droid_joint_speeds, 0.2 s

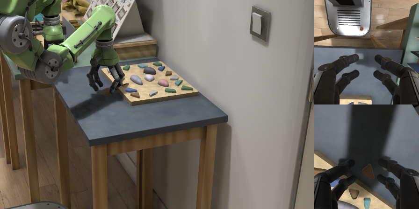R joints -34 -36 65 82 127 139 25, 350 -14 37, 3 4 -100, -71 70 0, 43, tips 18 -30 146, 18 29 146, -18 29 147, -18 -30 146. L joints -5 -64 49 130 61 -149 -24, 220 187 75, 3 0 -100, 0 100 0, 30, tips 18 23 147, 18 -23 146, -18 -23 147, -18 23 146. Torso joints 690. Base. Camera -178 -1640 757, 37 83 -42, 92 -40 2

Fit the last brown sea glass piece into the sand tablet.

[-0.02, 0.03, 0.21, -0.32, -0.18, 0.20, -0.54, 0.64, 0.000, 0.000, 0.000, 0.000, 0.000, 0.000, 0.000, 0.000, 0.000, 0.000, 0.000, 0.000, 0.00, 0.00, 0.00, 0.00, 0.00, 0.00, 0.00, 0.77, 0.000, 0.000, 0.000, 0.000, 0.000, 0.000, 0.000, 0.000, 0.000, 0.000, 0.000, 0.000, 0.000, 0.000, 0.000, 0.00]
